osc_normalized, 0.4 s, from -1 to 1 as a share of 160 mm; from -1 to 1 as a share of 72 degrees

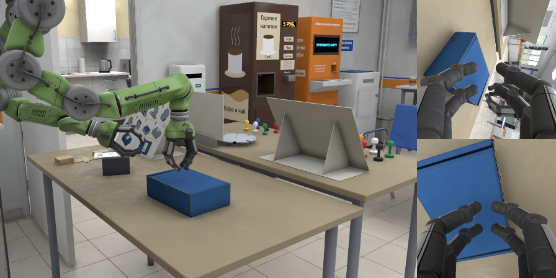R 469 -180 141, 0 0 -100, -100 0 0, 12, tips 18 -14 147, 18 14 147, -18 14 147, -18 -14 147. L 391 6 177, 86 -33 -37, 35 -13 93, 24, tips 18 20 146, 18 -20 147, -18 -20 146, -18 20 147. Base. Camera -16 -1363 510, 44 87 -22, 90 -45 0

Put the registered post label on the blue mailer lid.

[0.003, -0.001, -0.002, 0.000, 0.000, 0.000, 0.82, 0.000, 0.000, 0.000, 0.000, 0.000, 0.000, 0.000, 0.000, 0.000, 0.000, 0.000, 0.000, 0.003, 0.000, -0.001, 0.000, 0.000, 0.000, 0.62, 0.000, 0.000, 0.000, 0.000, 0.000, 0.000, 0.000, 0.000, 0.000, 0.000, 0.000, 0.000, -0.339, 0.621, 0.043]
